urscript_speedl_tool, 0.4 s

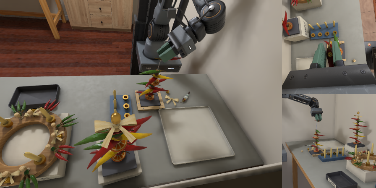R 118 278 409, -69 71 -16, -21 1 98, 18. Base. Camera 1392, 10 78 61, 99 -13 0

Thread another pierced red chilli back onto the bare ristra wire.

speedl(in_tool([-0.007, 0.039, 0.008, 0.00, 0.00, 0.00]), a=5)
rq_move(214)
set_base([0.000, 0.000, 0.000])
